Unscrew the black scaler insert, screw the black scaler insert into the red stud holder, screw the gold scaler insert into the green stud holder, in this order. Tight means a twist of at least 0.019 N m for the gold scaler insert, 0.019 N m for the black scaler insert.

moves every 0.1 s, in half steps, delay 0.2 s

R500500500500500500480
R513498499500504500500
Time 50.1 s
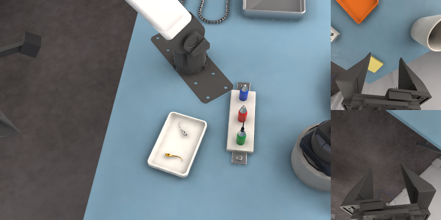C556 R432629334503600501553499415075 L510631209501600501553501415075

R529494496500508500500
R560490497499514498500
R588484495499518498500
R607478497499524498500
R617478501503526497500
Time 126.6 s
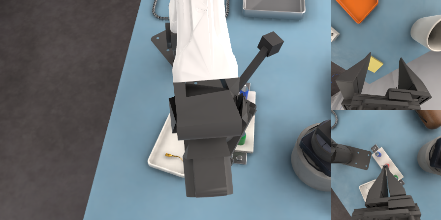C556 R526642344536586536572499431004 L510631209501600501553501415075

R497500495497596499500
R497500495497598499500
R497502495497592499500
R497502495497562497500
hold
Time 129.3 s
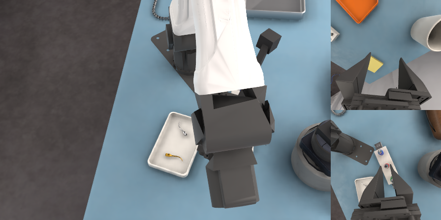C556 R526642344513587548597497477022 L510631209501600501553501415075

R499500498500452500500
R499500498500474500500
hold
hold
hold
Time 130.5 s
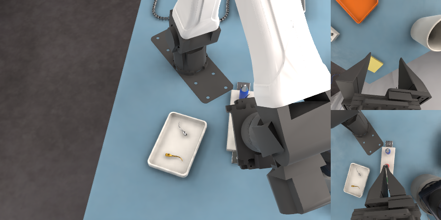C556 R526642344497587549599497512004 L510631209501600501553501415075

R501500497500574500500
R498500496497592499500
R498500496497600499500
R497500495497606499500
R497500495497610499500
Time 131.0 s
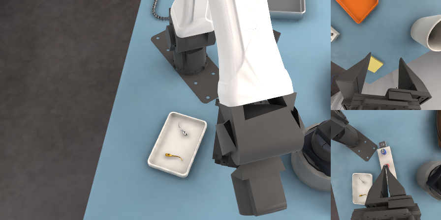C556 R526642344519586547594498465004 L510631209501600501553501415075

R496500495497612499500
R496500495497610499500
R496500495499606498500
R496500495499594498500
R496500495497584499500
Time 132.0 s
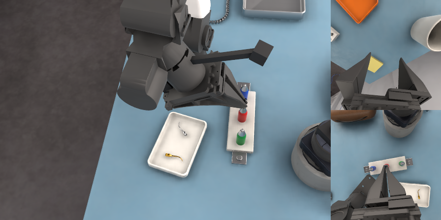C556 R526642344551585490484498401004 L510631209501600501553501415075

R498498496498412505500
R498500496497402503500
R499500498499394503500
R500502500501388502500
R500502500501386502500
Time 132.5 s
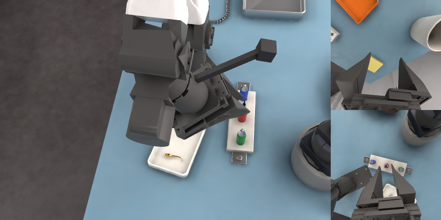C556 R526642344546586520544497410028 L510631209501600501553501415075

R501500502501390502500
R501500502501394502500
R501500502501402502490
R500502500501414502500
R500500500501436502500
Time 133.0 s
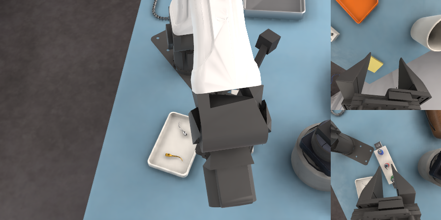C556 R526642344514587548597497477028 L510631209501600501553501415075

R499500498501464502500
hold
hold
hold
hold
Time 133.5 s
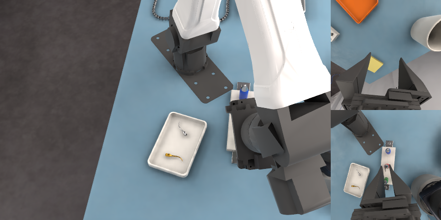C556 R526642344496587549599498512018 L510631209501600501553501415075

R499498498501498502482
hold
R498500496
hold
R498500496500514500500
R498500496498544501500
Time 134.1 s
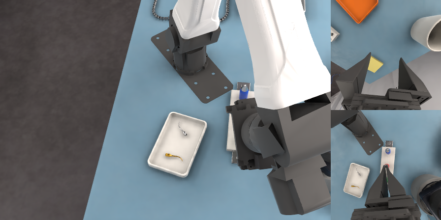C556 R526642344496587549599498512004 L510631209501600501553501415075

R500500496498574501500
R500500496497590499500
R498500496497600499500
R497500495497606499500
R497498495497610499500
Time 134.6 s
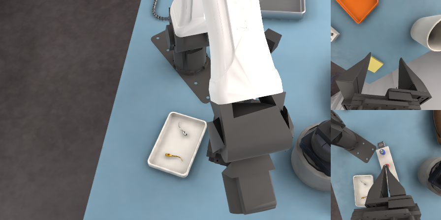C556 R526642344523586545591498458004 L510631209501600501553501415075

R496498495497612499500
R496498495497610499500
R496498495497604499500
R496498495497596499500
R496498495497586497500
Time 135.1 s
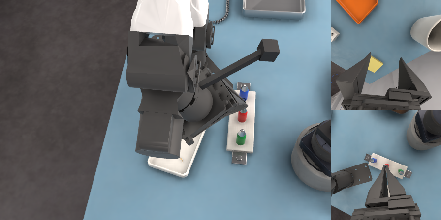C556 R526642344550586507518498402004 L510631209501600501553501415075

R496498495497564497500
R496498495497534499500
R497500497500496500524
R498500501499460503500
R500498500500430504500
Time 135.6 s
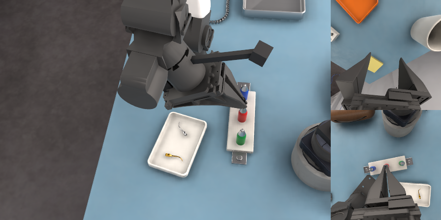C556 R526642344551585490486498401014 L510631209501600501553501415075

R499498498498412505500
R498498496499400503500
R499500498499392503500
R502502499501388502500
R501502502501386502500
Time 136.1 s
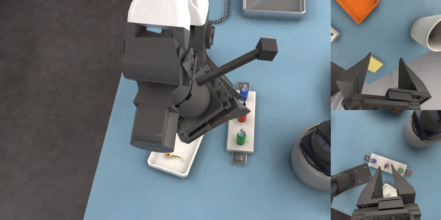C556 R526642344544586524552497415028 L510631209501600501553501415075

R501502502501390502500
R500500500501394502500
R500500500501402502490
R500500500501414502500
R500500500501438502500
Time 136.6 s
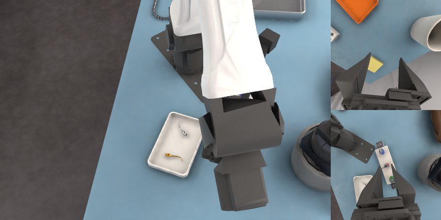C556 R526642344510587548599497485019 L510631209501600501553501415075

R500500500501466502500
hold
hold
hold
hold
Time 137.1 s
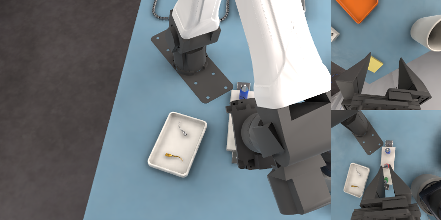C556 R526642344496587549599498512018 L510631209501600501553501415075

R498498496501496502482
hold
hold
R499500498
R499500498500514500500
R498500496498544501500
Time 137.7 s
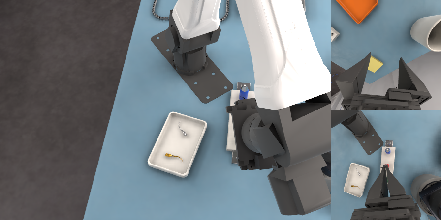C556 R526642344496587549599498512004 L510631209501600501553501415075

R500500496498574501500
R500500496497592499500
R499500494497600499500
R497500495497606497500
R497498495497612497500
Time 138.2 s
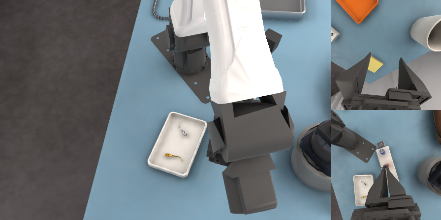C556 R526642344522587545591499458004 L510631209501600501553501415075

R497498495497614497500
R497498495497610499500
R497498495497606499500
R496498495497596497500
R496498495498584496500
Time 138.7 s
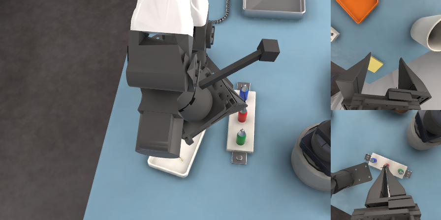C556 R526642344549586511525498403004 L510631209501600501553501415075

R497498495498562496500
R497500495497534499500
R498500496498498501524
R498500501499458503500
R500498500499428503500
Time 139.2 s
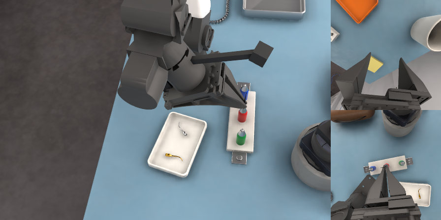C556 R526642344551586491485498401017 L510631209501600501553501415075

R498498496497410503500
R498500496497400503500
R499500498499394503500
R500500500501390502500
R500502500501388502500
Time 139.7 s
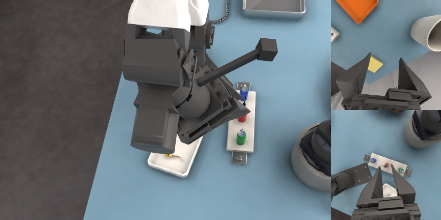C556 R526642344544587524553497415028 L510631209501600501553501415075

R501502502501388502500
R501502502501394502500
R501500502501402502490
R500500500501416502500
R500500500501436502500
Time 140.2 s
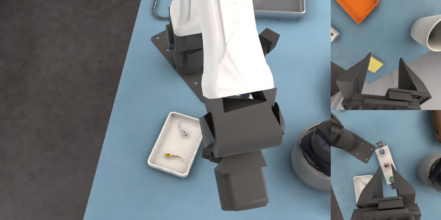C556 R526642344510587548599497485019 L510631209501600501553501415075

R499500498501464502500
hold
hold
hold
hold
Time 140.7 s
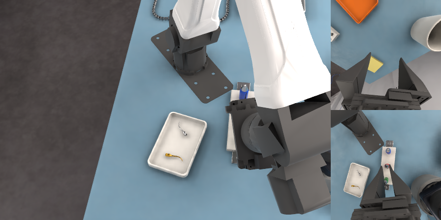C556 R526642344496587549599498512018 L510631209501600501553501415075

R499500498501498502482
hold
hold
hold
R498500496501514502500
R500500496498544501500
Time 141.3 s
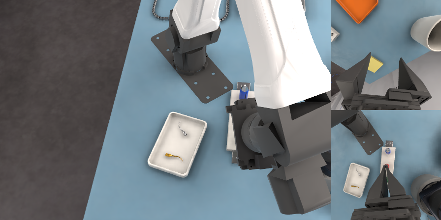C556 R526642344496587549599498512004 L510631209501600501553501415075

R500500496498574501500
R499500494497592499500
R499500494497600499500
R497500493497606499500
R497500493497612497500
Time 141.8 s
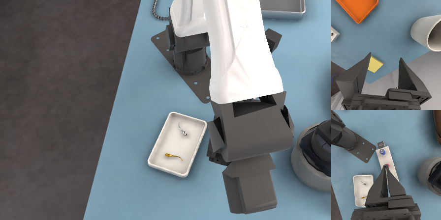C556 R526642344522586545591499458004 L510631209501600501553501415075

R497498493497614497500
R497498493496610500500
R495498494497604499500
R495498494497596499500
R495498494497584499500
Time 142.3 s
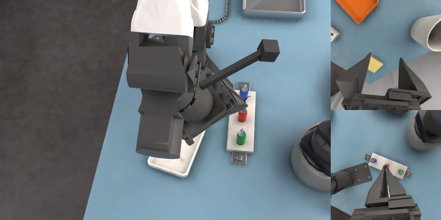C556 R526642344550586511525498403004 L510631209501600501553501415075

R495500494497562499500
R495500494497536499500
R497500497498498501524
R498498501497460503500
R498498501497428503500
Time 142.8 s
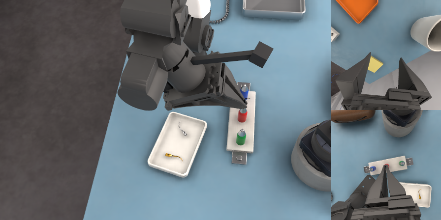C556 R526642344551585491485498401010 L510631209501600501553501415075

R498498496497410503500
R498500496499400503500
R499502498499394503500
R500502500500390504500
R503502501500386504500
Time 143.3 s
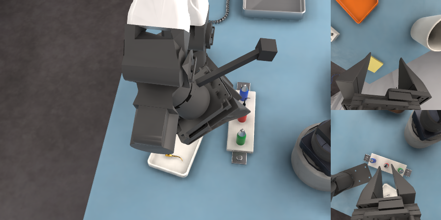C556 R526642344544586524553497415028 L510631209501600501553501415075

R503500501501388502500
R501500502503394501500
R500500500501404502490
R500500500501414502500
R500500500501436502500
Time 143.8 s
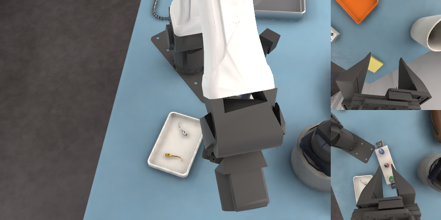C556 R526642344510587548599497485026 L510631209501600501553501415075

R500500500
R500500500501486502500
hold
hold
hold
R499498498501496502482
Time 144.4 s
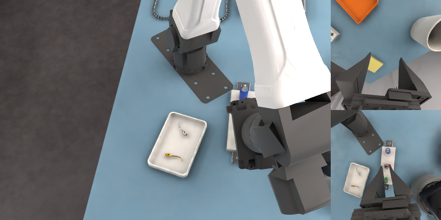C556 R526642344496587549599498512018 L510631209501600501553501415075

hold
hold
hold
R498500496500514500500
R500502496500546500500
R500502496499574498500
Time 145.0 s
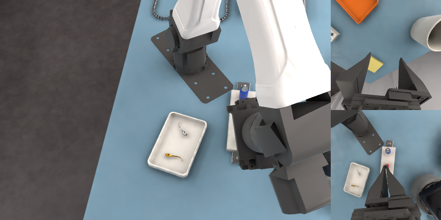C556 R526642344496587549599498512004 L510631209501600501553501415075

R500500496497592499500
R499500494497600499500
R499500494497606499500
R497500493497612497500
R497500493497614497500
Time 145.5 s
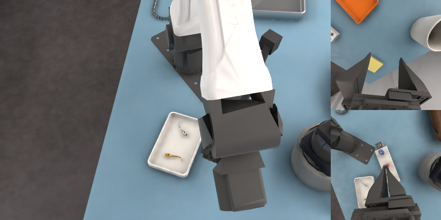C556 R526642344526586544587499451004 L510631209501600501553501415075

R497498493497612499500
R497498493497604499500
R495498494496596500500
R495498494497584497500
R495498494497564497500
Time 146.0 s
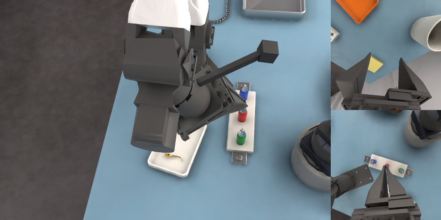C556 R526642344550586508518499402004 L510631209501600501553501415075

R495500494497536499500
R496500495496498502524
R497500499499458503500
R498500501498428505500
R498498496497410503500
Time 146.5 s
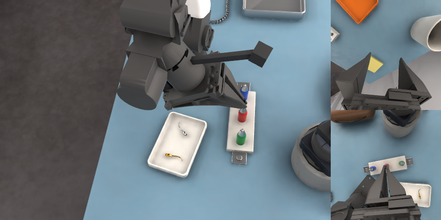C556 R526642344552585492488498401014 L510631209501600501553501415075

R501500497497402503500
R501502497499394503500
R500502500499390503500
R500502500502386504500
R501500502502386504500
